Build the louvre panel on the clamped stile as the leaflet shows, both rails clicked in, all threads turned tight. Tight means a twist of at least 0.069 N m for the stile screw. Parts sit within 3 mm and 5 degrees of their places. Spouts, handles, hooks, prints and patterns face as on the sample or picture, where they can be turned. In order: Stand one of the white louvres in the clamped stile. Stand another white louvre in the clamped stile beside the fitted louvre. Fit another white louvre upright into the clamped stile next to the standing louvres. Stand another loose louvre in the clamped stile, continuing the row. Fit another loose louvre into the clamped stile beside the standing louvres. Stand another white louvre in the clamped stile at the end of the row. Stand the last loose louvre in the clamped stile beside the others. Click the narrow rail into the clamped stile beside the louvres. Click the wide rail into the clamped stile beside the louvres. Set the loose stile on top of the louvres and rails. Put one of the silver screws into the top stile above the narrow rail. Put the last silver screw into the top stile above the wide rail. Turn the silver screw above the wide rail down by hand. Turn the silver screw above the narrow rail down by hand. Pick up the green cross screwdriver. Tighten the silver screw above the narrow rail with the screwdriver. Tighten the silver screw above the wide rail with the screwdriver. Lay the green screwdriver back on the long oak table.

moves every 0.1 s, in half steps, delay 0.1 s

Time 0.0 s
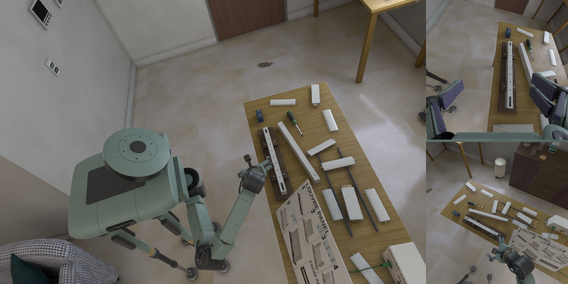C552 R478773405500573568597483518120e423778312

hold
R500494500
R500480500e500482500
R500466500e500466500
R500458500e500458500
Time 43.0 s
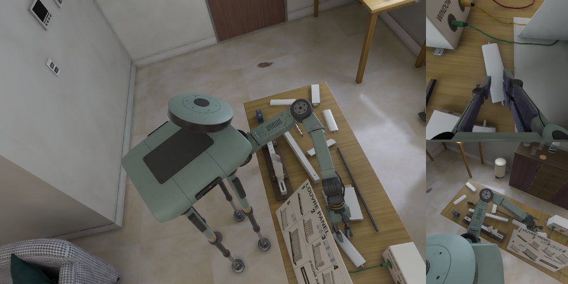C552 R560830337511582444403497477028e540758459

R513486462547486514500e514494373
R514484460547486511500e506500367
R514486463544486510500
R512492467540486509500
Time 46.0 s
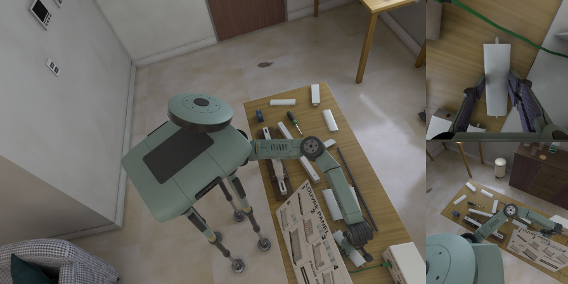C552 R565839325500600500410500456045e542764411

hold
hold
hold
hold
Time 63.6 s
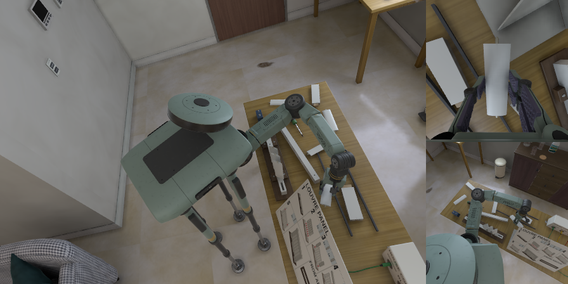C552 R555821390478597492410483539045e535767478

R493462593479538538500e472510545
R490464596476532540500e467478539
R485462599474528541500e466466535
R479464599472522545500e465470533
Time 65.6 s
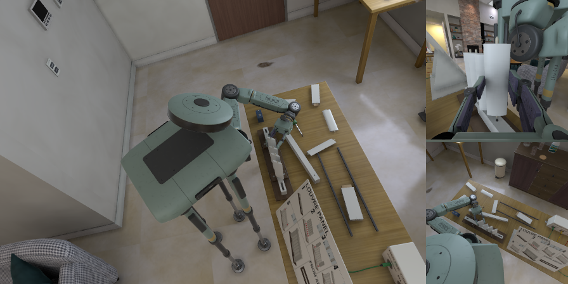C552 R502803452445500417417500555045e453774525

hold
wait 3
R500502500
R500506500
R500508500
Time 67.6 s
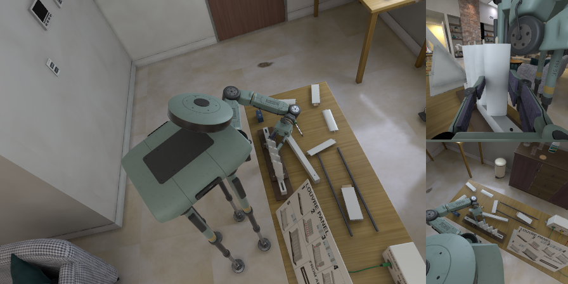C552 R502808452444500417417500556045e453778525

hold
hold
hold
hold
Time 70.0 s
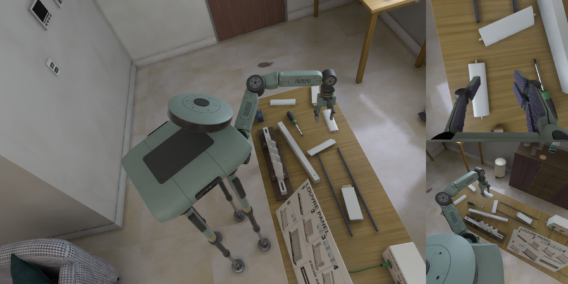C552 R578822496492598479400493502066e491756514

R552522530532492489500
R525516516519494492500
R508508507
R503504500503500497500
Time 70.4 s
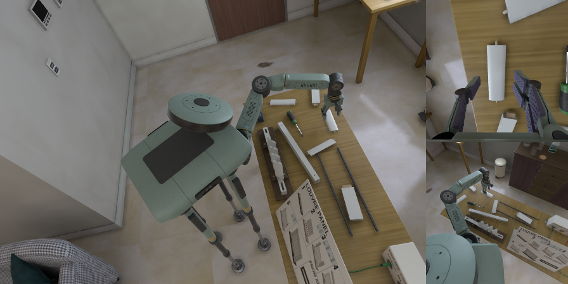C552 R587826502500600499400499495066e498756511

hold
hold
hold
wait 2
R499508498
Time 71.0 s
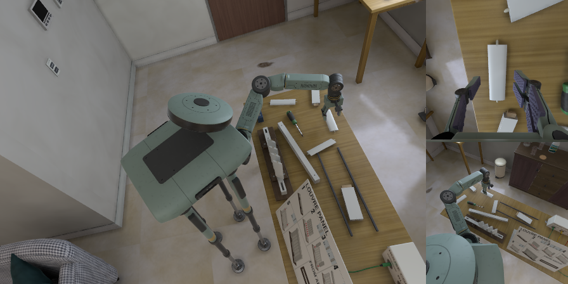C552 R587826502500600500400500496066e498756511

R499520498
R500536500
R500546500
R499540498
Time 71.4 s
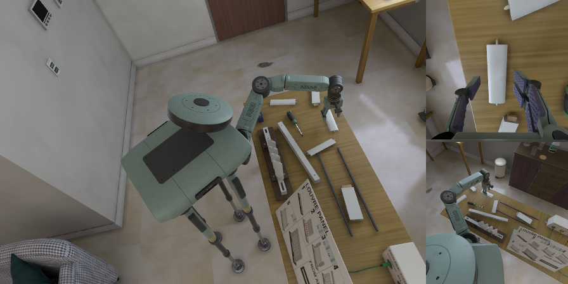C552 R587830502500600500400500496066e498758511

R499528498
R500520500
R500516500
R500510500
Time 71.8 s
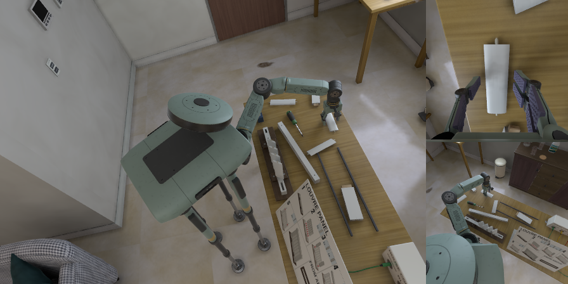C552 R587838502500600500400500496066e498762512

hold
hold
R500498500500500500464
hold
hold
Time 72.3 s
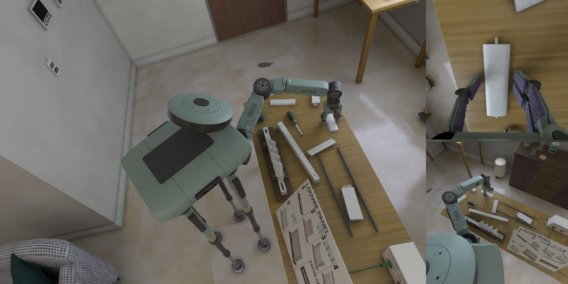C552 R587839502500600500400500496064e499762512

hold
hold
hold
hold
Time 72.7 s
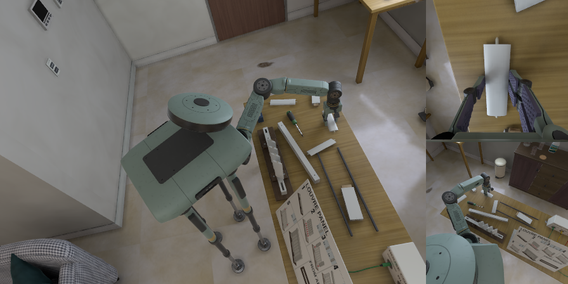C552 R587839502500600500400500496045e499762512

hold
hold
hold
R500488500
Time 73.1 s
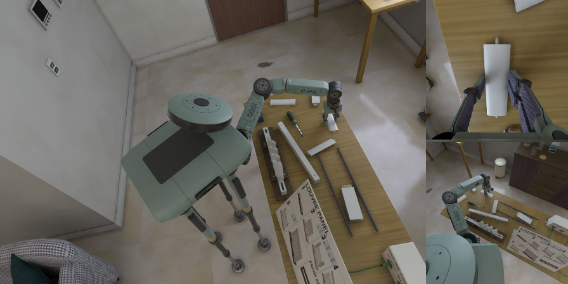C552 R587839502500600500400500496045e499762512

R500474500
R500454500
R500444500
R500448500
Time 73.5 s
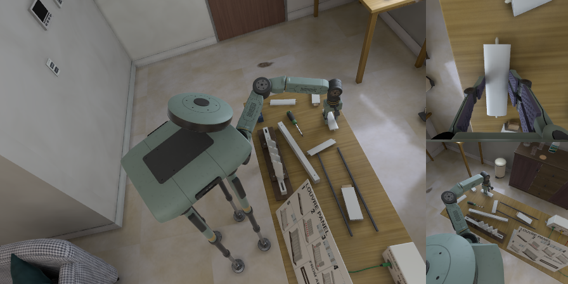C552 R587833502500600500400500496045e498760512

R498466501
R500484500
R500496500
hold
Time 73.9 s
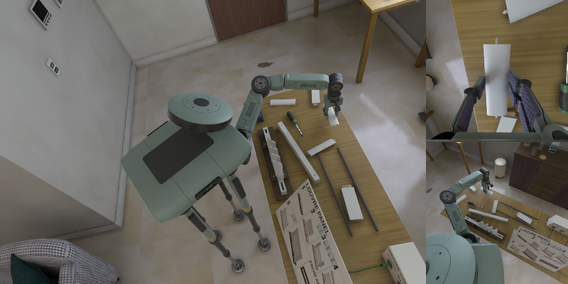C552 R587825502500600500400500496045e497756511

hold
B501501500
B502505500
B504511500
B507518500
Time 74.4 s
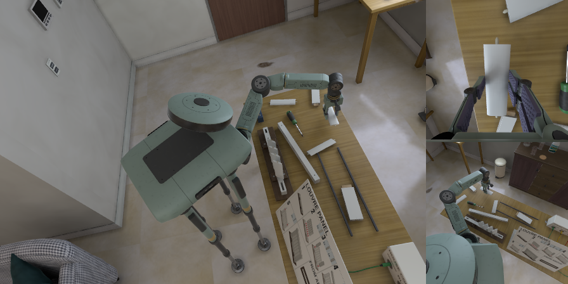C552 R587825503500600500400500496045e497756513

B509523501
B511527501
B512531501
B514535500
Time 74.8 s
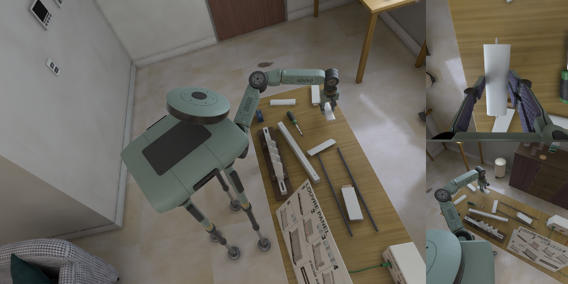C552 R584825513500600500400500495045e494756522

B515538500
R501500502 B516540501
B516541501
B516540501
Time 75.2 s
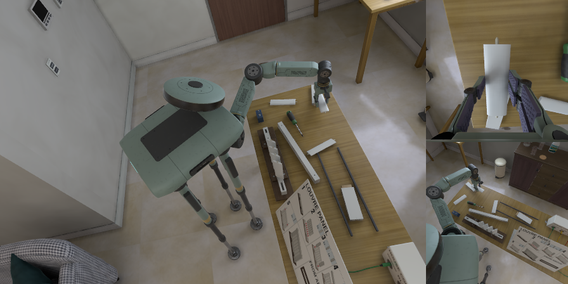C552 R579825530500600500400500495045e490756539

B516541501
B516539501
B515537500
B513533500
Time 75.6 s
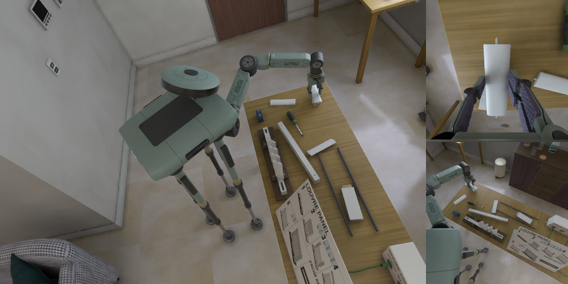C552 R574825550500600500400500495045e484756558

B511529501
B510525501
B509521500
B506515500
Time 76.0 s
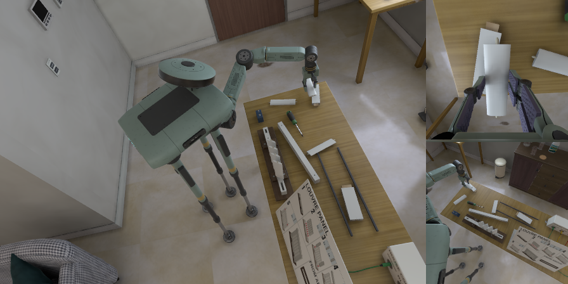C552 R570825565500600500400500495045e480756574

B504510500
hold
hold
hold
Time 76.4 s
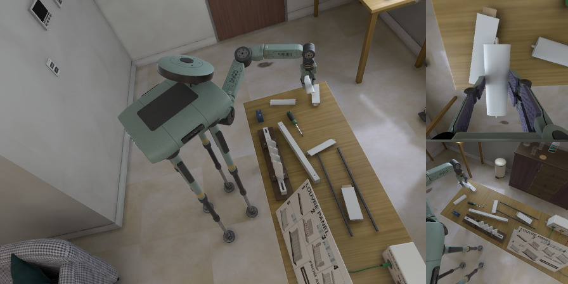C552 R569825569500600500400500495045e479756577

hold
hold
R492494491496502501500
R483488475491506502500
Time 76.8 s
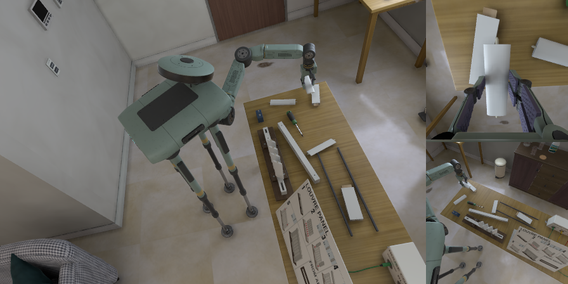C552 R569825568500600500400500495045e479756577

R466478455484510503500
R453470438477514503500
R445462429471516505500
R443462426468518508500
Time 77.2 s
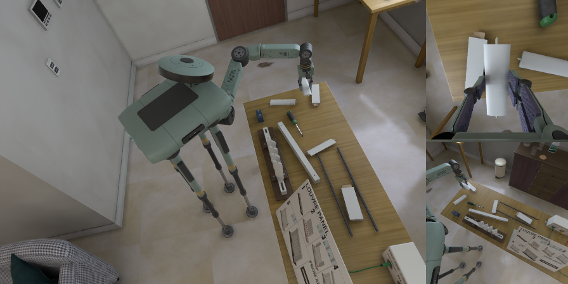C552 R562820559499599489400499502045e474755579

R443462423463518509500
R442462421462520510500
R440462420460522511500e487526513
R441464417459522513500e493528511
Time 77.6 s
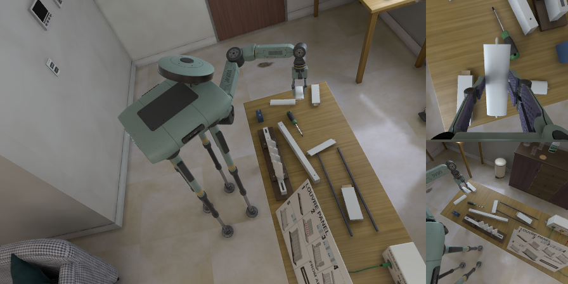C552 R548811540488592462402495519045e466760583

R442466418459520515500e500536510
R442468416457522517500e508546509
R441470414454522516500e508552509
R445474416455520518500e511554507
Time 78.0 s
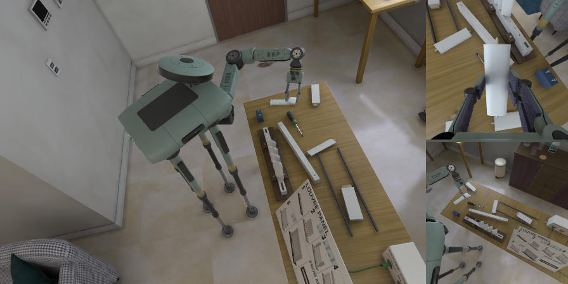C552 R535804522471574439407494536045e466768586

R444478414455518518500e514558504
R443480410455518518500
R446484410460516517500
R450488412463514517500e516564497
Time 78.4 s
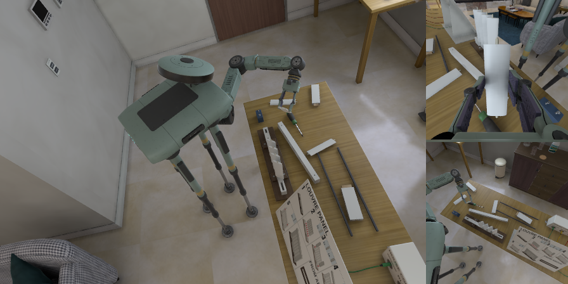C552 R523799503454547424414497550045e469782586

R450494412464510519500e513568494
R449498408465508518500e514574492
R449504408470506517500e514570489
R452512412474502516500e511568486
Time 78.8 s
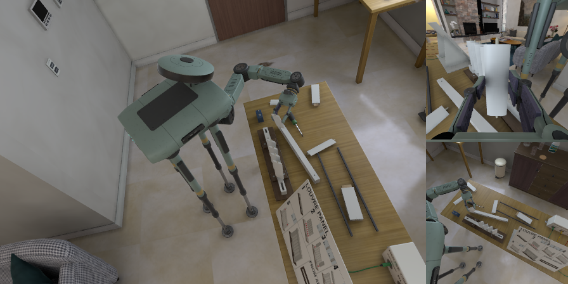C552 R511798483444520420418500557045e473796584

R455518416479498515500e506566485
R458522423483496514500e503560485
R470520444489496509500e501538492
R481516467494496505500e498524494
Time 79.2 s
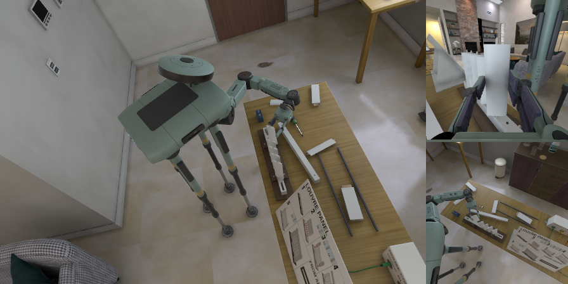C552 R503801467443503418418500557045e474807582

R493510485e497514497
R499504496
hold
hold
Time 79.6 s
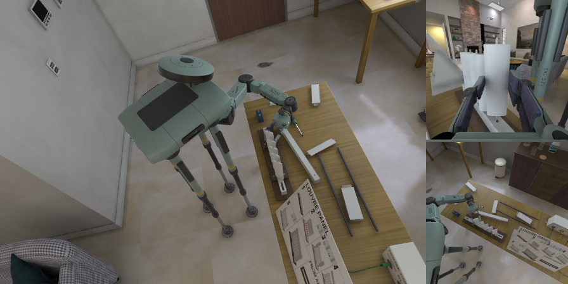C552 R501803463445500417417500555045e474810581

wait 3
R500502500
R498506501
R498508501
R498508501
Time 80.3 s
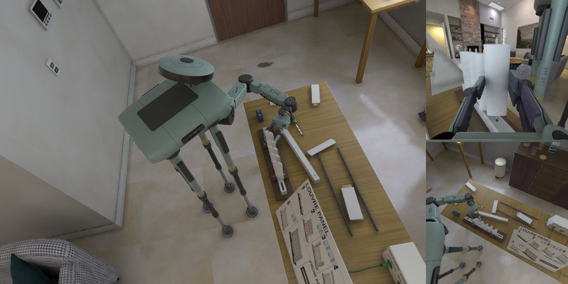C552 R500804463445500417417500555045e474810581

R500510503
R501510502
R500510500
R499510498
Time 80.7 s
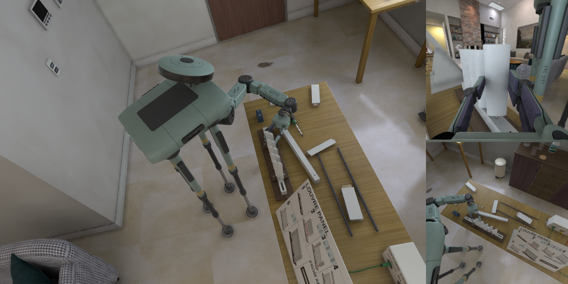C552 R500806463445499417417500555045e473811581

R500510500
R500508500
R500506500
hold
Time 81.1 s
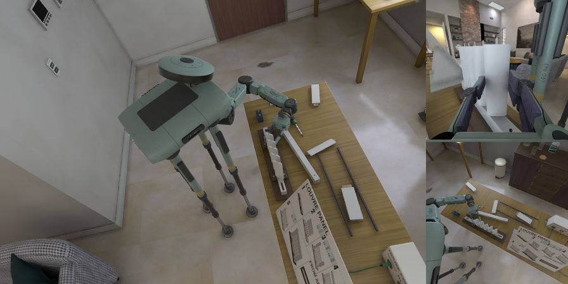C552 R500808463445500417417500555045e473813580

hold
hold
R500500500500500500513
hold
hold
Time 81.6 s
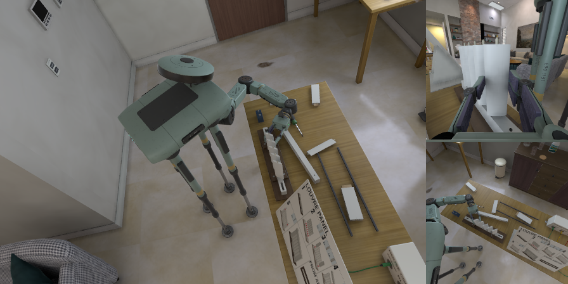C552 R500808463445500417417500555051e473813580

hold
hold
hold
hold
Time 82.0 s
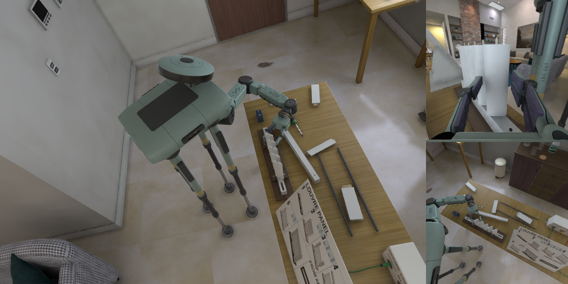C552 R500808463445500417417500555058e473813580

hold
hold
hold
hold
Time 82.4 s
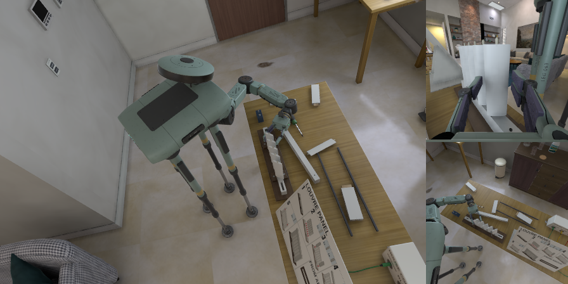C552 R500808463445500417417500555058e473813580

hold
hold
hold
hold
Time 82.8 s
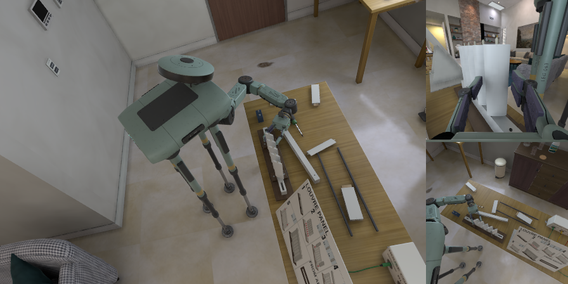C552 R500808463445500417417500555058e473813580

R507500512
R519500523502500499500
R535500531510504490500
R549502529518510481500e546444496
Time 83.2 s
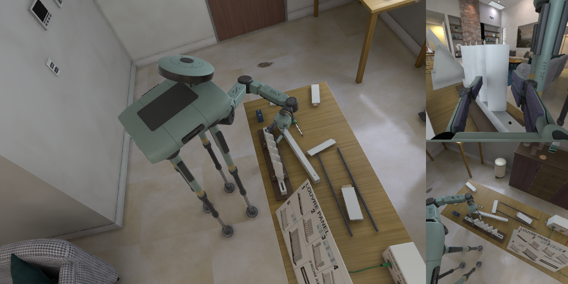C552 R504808467444504417417501556058e474810581

R563510514525514470500e571428483
R569518496531516462500e583420472
R571520486533514458500e582418462
R571522483534514457500e573420457
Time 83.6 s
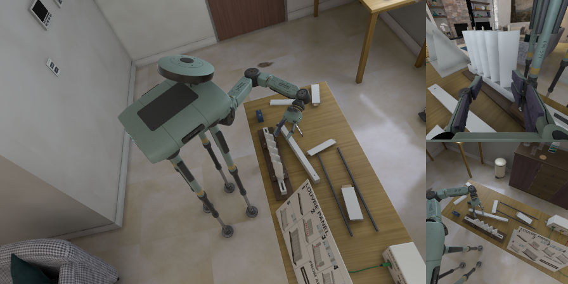C552 R517811469440532426424508565058e486798577

R569524483534512457500e562422455
R569524483533510455506e553420454
R568522486532510456500e542426456
R567518487533512455500
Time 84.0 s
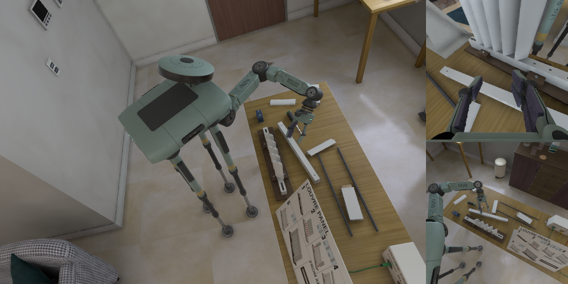C552 R533816465450566444434513574060e501781567

R567520487534512457500
R571522489534512457500
R571524489534512457500
R570522488536514458500
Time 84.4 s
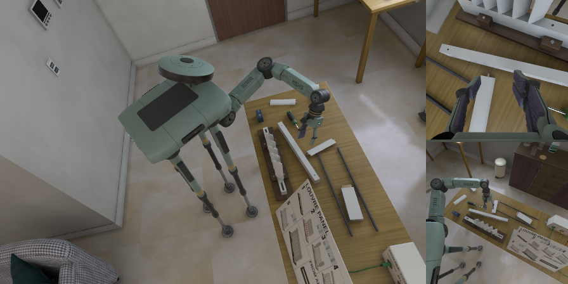C552 R548820463471590468446512583064e509766556

R565524488535514461500
R558526489534514465500
R538520493526512474500e520490455
R517514496517508483500e514508479
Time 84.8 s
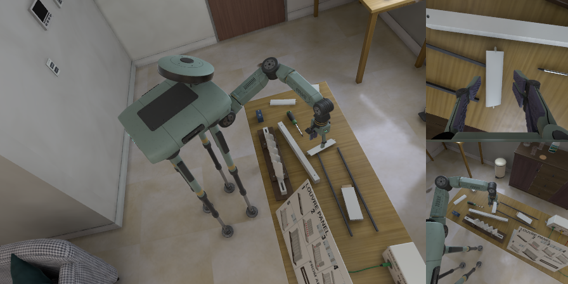C552 R561825460495600494458503591064e515756541

Re507506492
hold
hold
hold
hold
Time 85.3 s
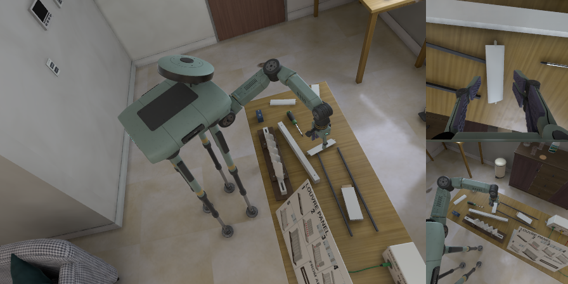C552 R562826460500600500460500592064e517757538

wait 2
R500512500
R500526500
R500538500
R500542500
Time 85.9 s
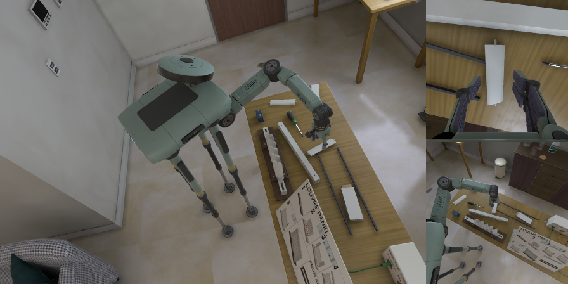C552 R562829460500600500460500592064e518758538

R501538502
R498532504
R495520507
R496510511
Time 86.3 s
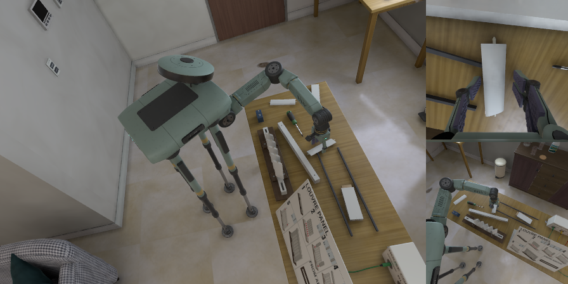C552 R562837460500600500461500592064e519762539

R496504514
R494502515
R494500512
R496500511
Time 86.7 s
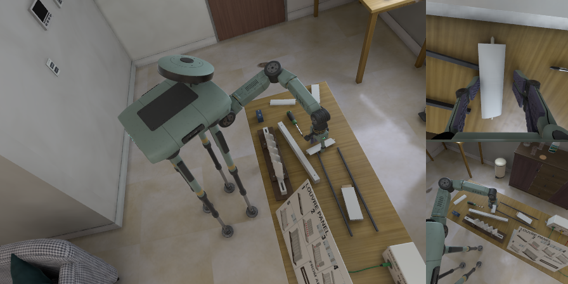C552 R561839463500600500460500592064e517763542

R498500504
R502500496
R504500492
R502500493
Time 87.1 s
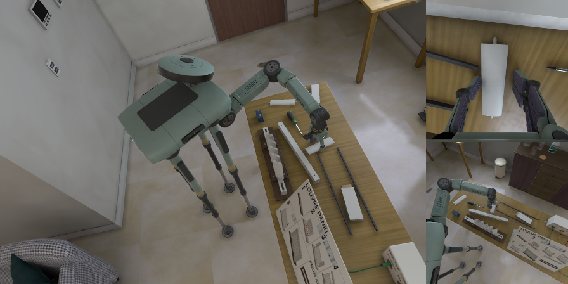C552 R561839464500600500460500592064e517763542

R502500496
hold
hold
hold
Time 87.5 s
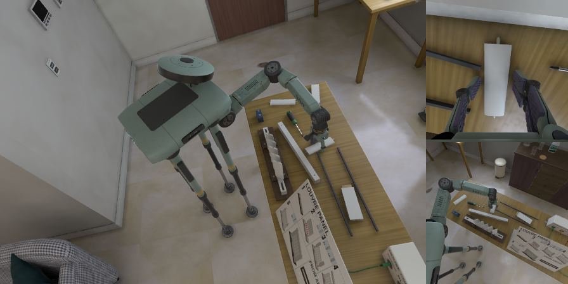C552 R561839463500600500460500592064e518763541

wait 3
R500500497500506500500
R500500497502512499465
R502500499
hold
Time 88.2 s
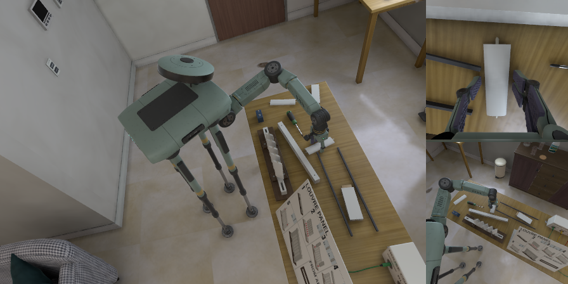C552 R561839463500600500465500594057e518763541

hold
hold
hold
hold
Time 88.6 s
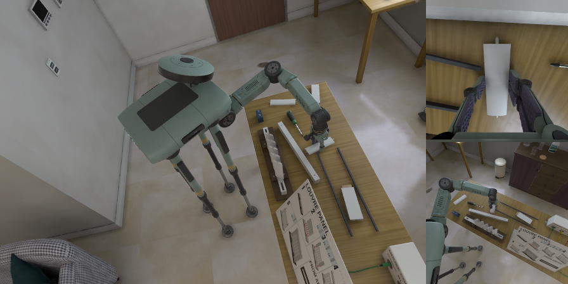C552 R561839463500600500465500594045e518763540

hold
hold
hold
R500486500
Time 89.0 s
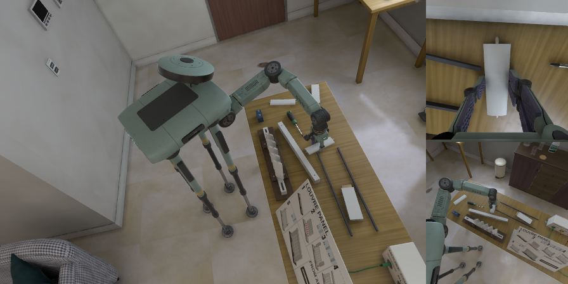C552 R561839463500600500465500594045e518763540

R498466501497500503500
R496442508490498510500
R494426518482494519500
R482420532473492530500
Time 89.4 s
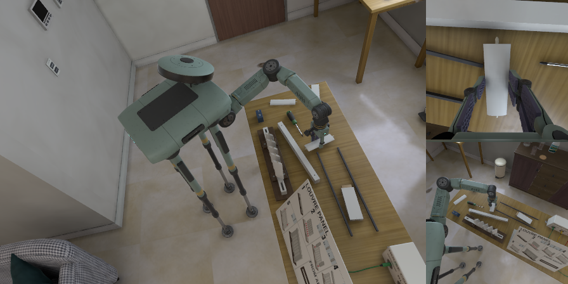C552 R561829464495600495464503593045e516761542

R470420545465490539500
R456424548461490541500
R444430545461490541500
R429436539463490543500
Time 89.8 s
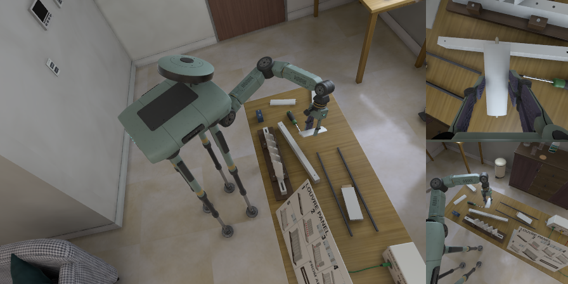C552 R553812473470590468454516588045e509765555

R417444531463490543500e452546562
R406454524464490545500e443552564
R400464516464490545500e438560560
R399476505465488546500e436572554
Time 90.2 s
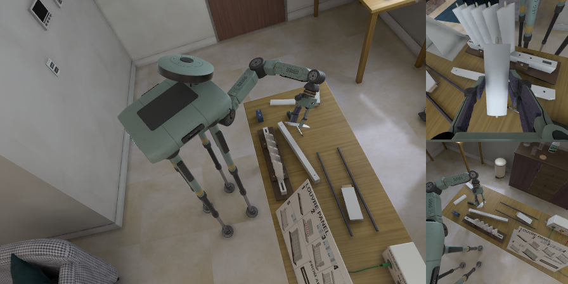C552 R534800479450565443441523578045e498775569

R399484499468486546500e426578552
R400496494471486549500e423580544
R407508490473486550500e422582534
R421518484476484547500
